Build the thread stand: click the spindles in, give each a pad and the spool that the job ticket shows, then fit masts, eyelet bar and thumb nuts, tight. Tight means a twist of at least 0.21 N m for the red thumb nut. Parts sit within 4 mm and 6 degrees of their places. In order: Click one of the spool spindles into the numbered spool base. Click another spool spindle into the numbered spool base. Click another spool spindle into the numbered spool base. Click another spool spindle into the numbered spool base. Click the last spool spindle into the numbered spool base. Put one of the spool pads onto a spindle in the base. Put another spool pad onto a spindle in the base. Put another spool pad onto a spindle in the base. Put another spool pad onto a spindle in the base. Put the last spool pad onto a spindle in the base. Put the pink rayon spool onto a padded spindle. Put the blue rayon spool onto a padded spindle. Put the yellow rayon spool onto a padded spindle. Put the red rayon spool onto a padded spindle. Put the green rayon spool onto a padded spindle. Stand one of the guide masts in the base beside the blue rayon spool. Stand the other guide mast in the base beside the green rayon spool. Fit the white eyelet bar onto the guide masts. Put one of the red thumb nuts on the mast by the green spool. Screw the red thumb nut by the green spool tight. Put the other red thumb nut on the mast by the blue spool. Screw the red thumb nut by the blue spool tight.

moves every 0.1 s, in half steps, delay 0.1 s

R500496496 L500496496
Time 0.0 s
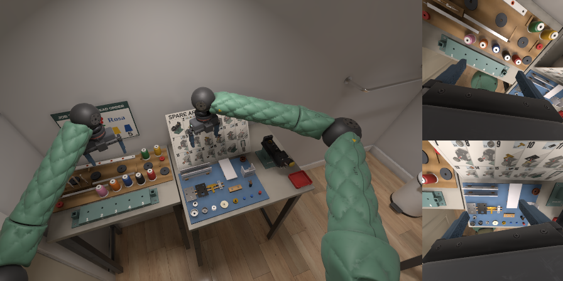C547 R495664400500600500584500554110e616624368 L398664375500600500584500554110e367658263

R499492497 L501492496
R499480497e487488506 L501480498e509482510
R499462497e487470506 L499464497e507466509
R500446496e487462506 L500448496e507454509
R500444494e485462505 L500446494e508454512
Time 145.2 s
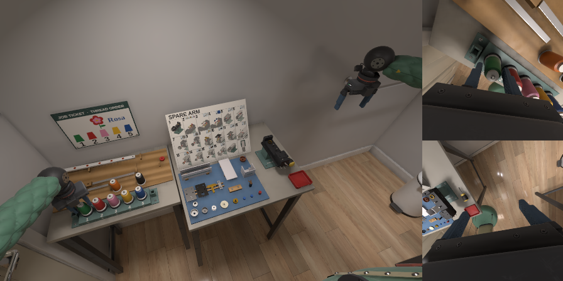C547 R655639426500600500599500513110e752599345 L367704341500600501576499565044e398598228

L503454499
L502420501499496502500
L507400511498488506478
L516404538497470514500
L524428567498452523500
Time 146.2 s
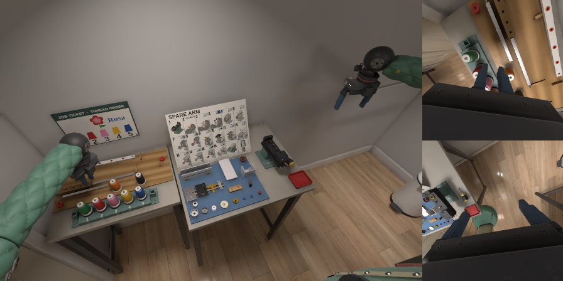C547 R655639427500600500599500513110e752599346 L373685363477597494529513595022e398611241

L533560583516436538500
L526574567515444533500
L521584553515454529500
L510572530511470521500
L507552511507484511500
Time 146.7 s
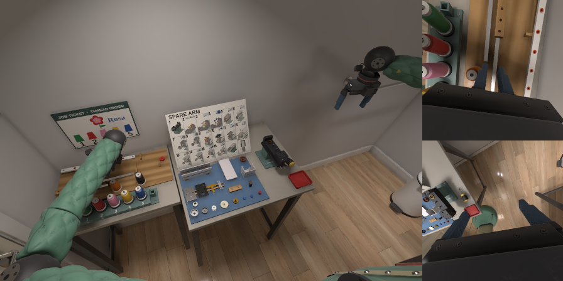C547 R656639426500600500599500513110e752599345 L380704383454588486473501596022e407637265

L501524498
L501506496
hold
hold
L503516499501500503500
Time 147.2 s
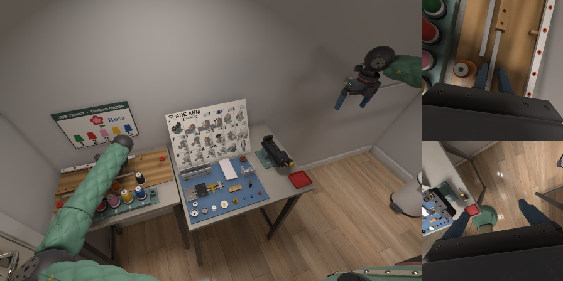C547 R656639426500600500599500513110e753599345 L380709384452587486469498595022e408639266

L503534499e511518521
L503538499
L500524500
L503512497
L503502497
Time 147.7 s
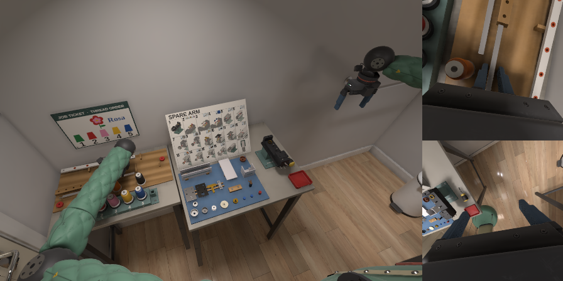C547 R655639426500600500599500513110e752599345 L380716384451586486468498595022e409641267

hold
L503496499500500500478
hold
hold
hold
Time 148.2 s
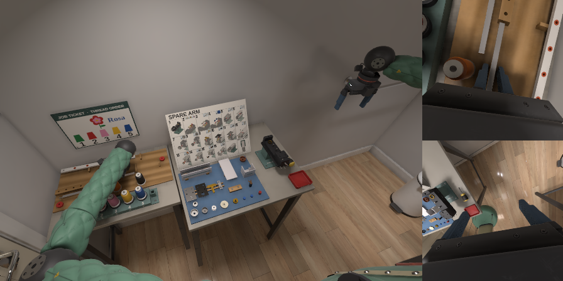C547 R656639426500600500599500513110e752599345 L380717384451586486469498595011e409642268

hold
hold
L501476498
L503452499501500496500
L506420500506500485500
L513400499509500469500
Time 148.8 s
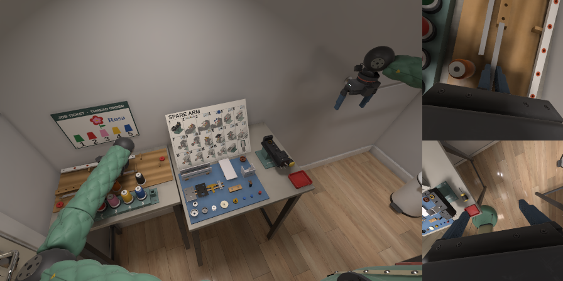C547 R655639426500600500599500513110e752599345 L381710385455588487469498595011e407639266

L523382500514500456500
L544386504518500447500e487466489
L571398510521500438500e491476490
L598414511522502431500e496492492
L621440507522502429500e499506485
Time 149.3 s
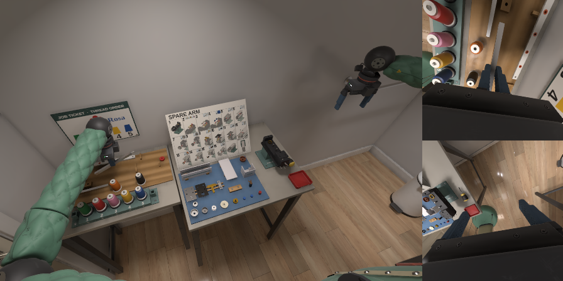C547 R656639426500600500599500513110e752599345 L392686386494600501468498595011e404630259

L633456499523500427500
L622468476522500431500e493498455
L607468453520502435500e489478438
L586470436518502441500
L566478427515500448500
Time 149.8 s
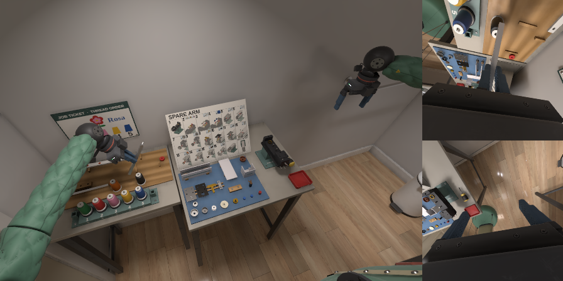C547 R655639426500600500599500513110e752599345 L421676381550585518468499595011e401625246

L552484425515500454500
L546506430514500456500
L542538435514500456500
L528554453511500466500
L514548473506500479500
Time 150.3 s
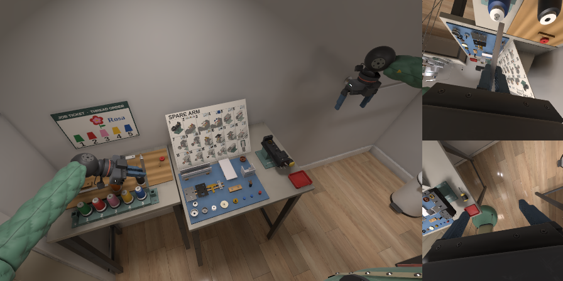C547 R656639426500600500599500513110e752599345 L434681364579554527468499595011e398608230

L506528489
L502510494
L501498496500500500500
hold
hold
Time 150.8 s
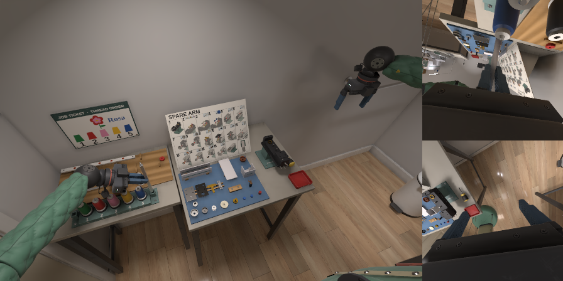C547 R655639426500600500599500513110e752599345 L434685363582551527468500595011e398611230

L501498496
L501502496
L504506495501500498500
L504510495
L501518496
